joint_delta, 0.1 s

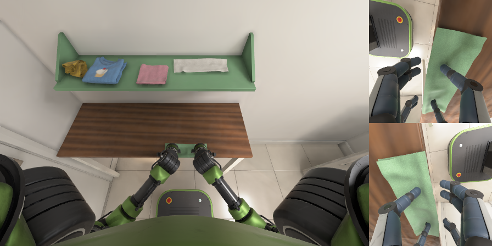R joints -37 -24 123 -29 -62 -133, 360 -73 814, 12 7 -99, -99 6 -12, 37, tips 0 -28 146, 12 26 146, -12 27 147. L joints -40 -22 122 -31 -63 -130, 360 54 813, 13 -7 -99, 99 5 12, 37, tips 0 28 145, 12 -27 146, -12 -27 146. Torso joints 626. Base. Camera 99 0 1617, 52 0 -85, 0 -100 0

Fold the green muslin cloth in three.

R437454495379556627499t500501500i500500500m500500500 L438458495384547619499t500499500i500500500m500500500 B500500500
